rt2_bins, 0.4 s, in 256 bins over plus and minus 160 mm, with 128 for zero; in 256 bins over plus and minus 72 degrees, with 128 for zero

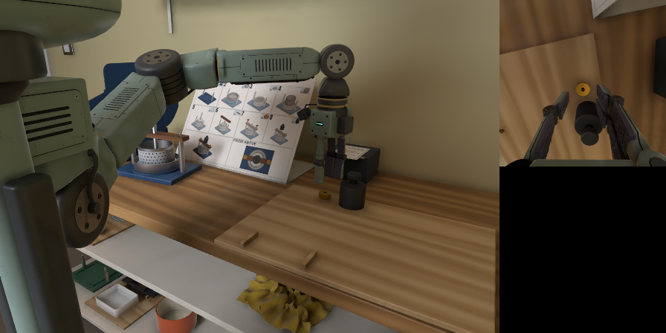R 707 -264 74, 0 0 -100, 94 -33 0, 47. Base. Camera -60 -438 356, 85 41 -33, 43 -90 0

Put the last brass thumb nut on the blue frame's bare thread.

0 128 128 121 128 128 128 156 128 128 128
